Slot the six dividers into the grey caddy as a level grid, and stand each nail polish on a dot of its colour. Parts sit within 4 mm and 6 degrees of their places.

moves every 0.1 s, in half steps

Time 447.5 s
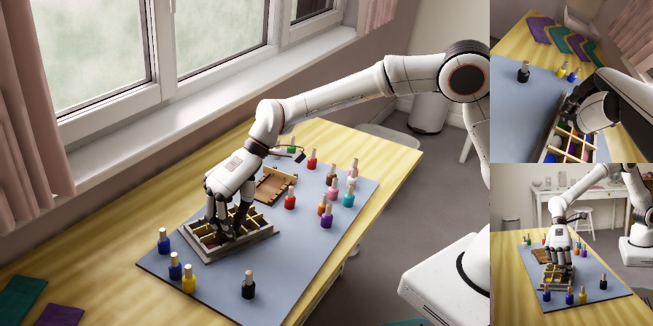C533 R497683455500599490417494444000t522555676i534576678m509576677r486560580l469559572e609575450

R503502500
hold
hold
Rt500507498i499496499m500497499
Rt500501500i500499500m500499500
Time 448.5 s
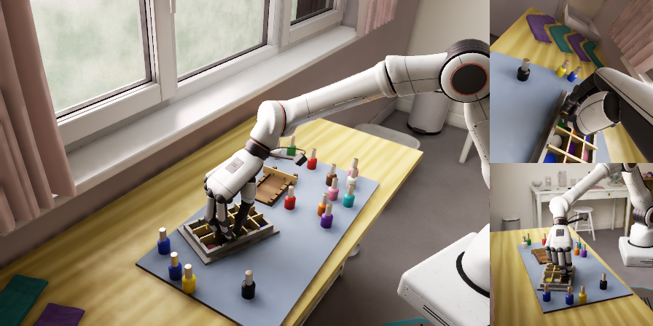C533 R497683455499600492417494444006t522552677i534579679m509580678r486560580l469559572e609575450

Rt500499500i500503500m500503500r500500501l500500501
Ri500503500r500500504l501498504
Rr500498505l500498504
R503492500t500499500m500501500r500498510l501497508
R503476500l500499505
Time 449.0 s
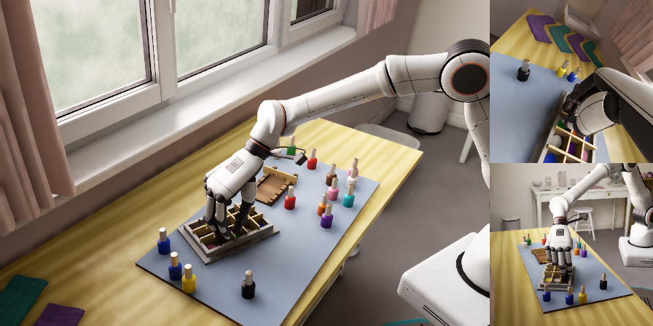C533 R497682455499600491417494444010t522551677i534583679m509582678r486558588l469556579e610575449

R500466510502500501500r500499506l501500504
R492472537508500499500r500500503l501500502
R489486554512502497500r500500503l501500502
R490502550511502498500r500500502l500500502
R492510534508500499500l500500502
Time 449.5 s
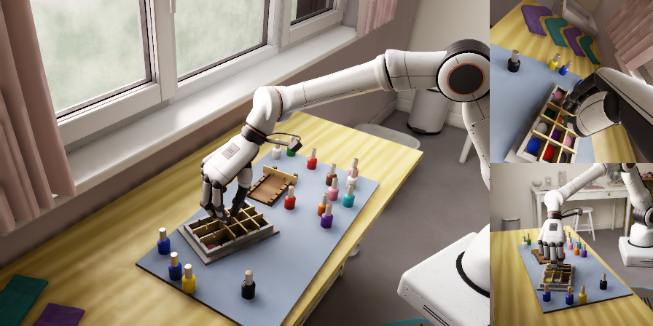C533 R495679466500600499417499445011t522550677i534583679m509583678r486557594l469556583e609575451

R496510515
R500508503l501499501
R504508498
R504508498
R503508500
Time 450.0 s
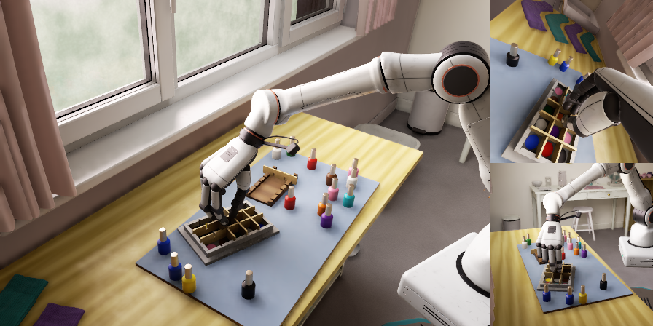C533 R494681466500600500417500444011t522550677i534582678m509583678r486557594l470555584e608577452

R503508500i499500499
Rt499500500
hold
hold
R505492506
R514478518500496503500
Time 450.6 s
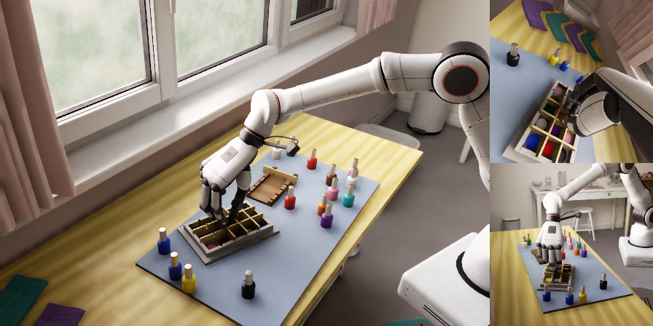C533 R495681467501600500417501444010t521551676i533582678m509583678r486557594l470555584e608577452

R530468543500490503500
R546470568500486500500
R556480585498484499500
R559488590498482499500
R561492592500480497500
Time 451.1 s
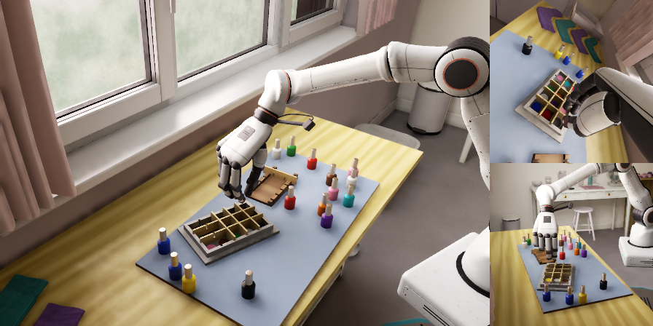C533 R506675485499600500425499434011t521550676i533582678m509583678r486557594l470555584e612576459

R563496593500480497500
R563498593501482498500
R561502594501482498500
R561502592500480497500
R561506592500480497500
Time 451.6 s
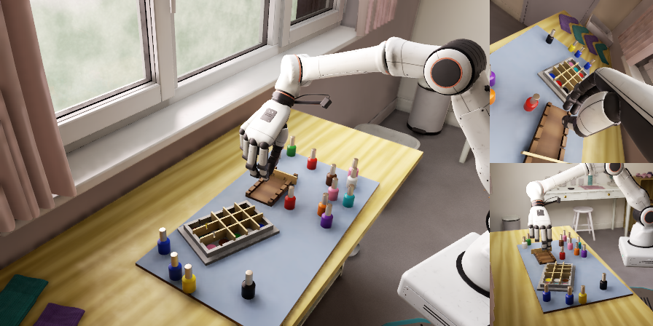C533 R522675510499600500438499422011t521550676i533582678m509583678r486557594l470555584e613581471

R554510581500484497500
R545512569500486497500
R532516547501490496500
R521516529502494497500
R510510510
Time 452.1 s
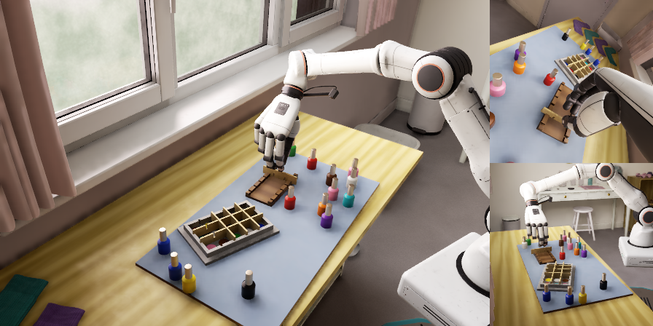C533 R533679525500600500447500415011t521550676i533582678m509583678r486557594l470555584e612588481

R505502504
hold
hold
R502508501
R502518501
R503524500
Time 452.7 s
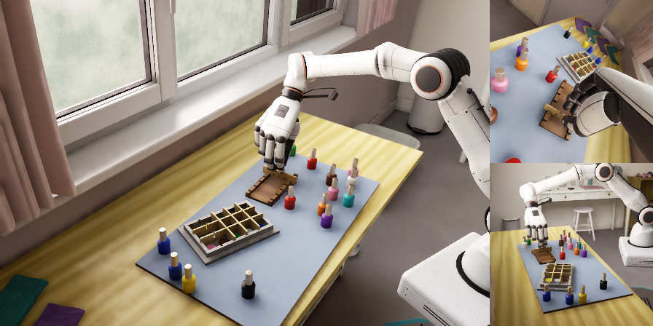C533 R533682526500600500447500415011t521550676i533582678m509583678r486557594l470555584e612589481

R503520500
R503514500
R503510500
hold
hold
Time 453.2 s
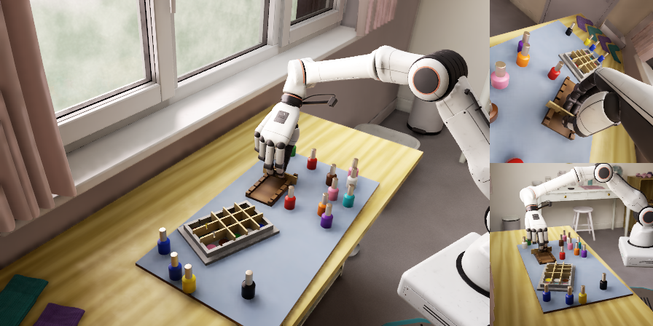C533 R533686526500600500447500415011t521550676i533582678m509583678r486557594l470555584e611590482

hold
Rt500505500i501497500m500495500
hold
Rt500505500i500496500m500495500
Rt500504500i500496500m500495500
Rt500499500m499500500
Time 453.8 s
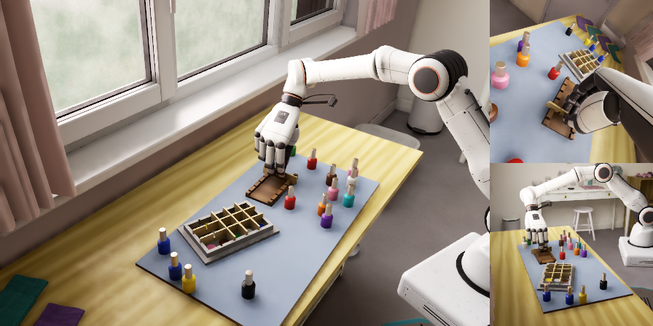C533 R533686526500600500447500415002t521555677i534578678m509578678r486557594l470555584e611590482

hold
Rt501509497i499498499m499496498r500500499l500500499
Rt502517495i498495498m500491497r500500496l500501497
Rt502522492i498493497m500489495l501501496
Rt502520493i498492497r500500496l501501496
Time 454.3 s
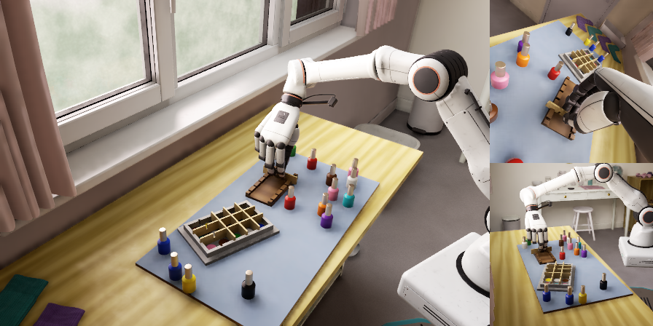C533 R533686526500600500447500415000t521557676i533577678m509577678r486557591l470556581e611590482

Rr500500496l501501496
Rr500500496
Rr500501496l500501497
Rr500501496l500501497
hold
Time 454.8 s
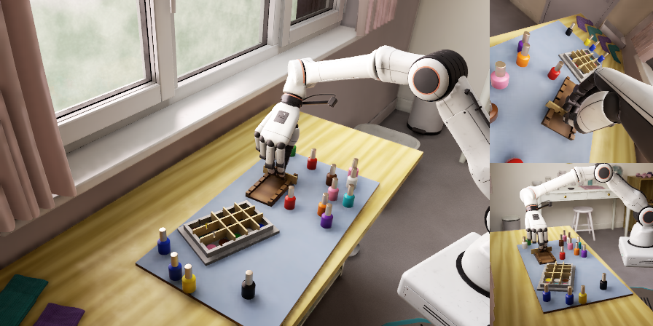C533 R533686526500600500448500415000t521557676i533577678m510577678r486558585l470558576e611590482

R501490498r500501496l500501497
R501474498
R494460488500502500500
R481452468498506499500t502518494m498489495r499502498l500501499
R464456445497510500500
